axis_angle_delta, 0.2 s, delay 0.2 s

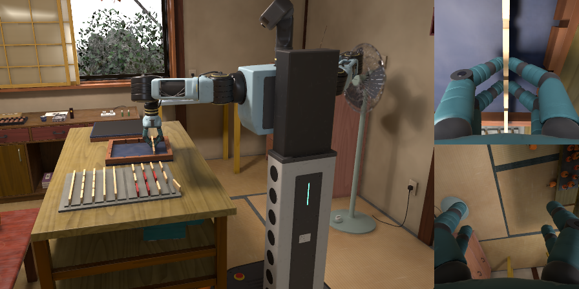R 458 -238 151, 0 0 -100, 26 97 0, 102, tips 18 -59 131, 19 59 131, -19 59 131, -19 -59 131. L 478 411 44, 0 1 -100, -15 -99 -1, 0, tips 18 7 130, 19 -9 131, -19 -8 130, -19 7 130. Base. Camera -1193 704 587, 89 -32 -31, -34 -94 0

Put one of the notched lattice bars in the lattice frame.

right position: 0.0 0.0 0.0; rotation: -0.92 0.37 0.09 0.1; gripper: 10.2; thumb: 0.0 0.0 0.0; index: 0.0 0.0 0.0; middle: 0.0 0.0 0.0; ring: 0.0 0.1 0.0
left position: 0.0 0.0 -0.8; rotation: -0.09 -1.00 -0.02 1.0; thumb: 0.0 -2.8 -1.9; index: 0.0 4.2 -3.6; middle: 0.0 4.1 -3.4; ring: 0.0 -4.0 -3.4
base: 0.0 0.0 0.0
